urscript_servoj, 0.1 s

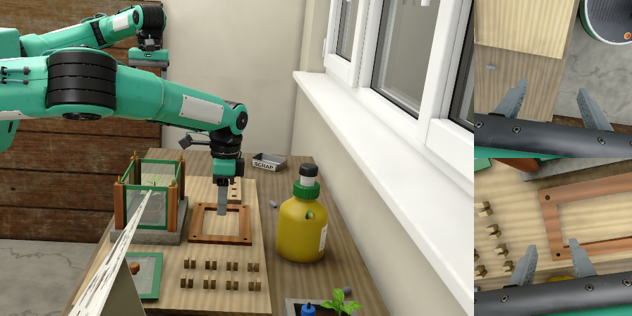R joints 102 18 -115 77 -74 73 54, 679 -84 107, 0 -1 -100, 1 100 -1, 45. L joints 111 67 -90 123 107 -101 -33, 450 316 282, 0 0 -100, -100 1 0, 70. Torso joints 574. Base. Camera 668 -1088 567, 4 95 -32, 100 -2 6
servoj([1.7751, 0.3176, -2.0068, 1.3388, -1.2896, 1.2673, 0.9471]) # right
rq_move(151) # right
servoj([1.9301, 1.1652, -1.5776, 2.1407, 1.8620, -1.7642, -0.5751]) # left
rq_move(92) # left
set_torso([0.574])
set_base([0.000, 0.000, 0.0000])

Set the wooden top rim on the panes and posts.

servoj([1.7228, 0.3089, -2.0246, 1.3261, -1.3235, 1.2202, 0.9520]) # right
set_base([0.000, 0.000, -0.0005])
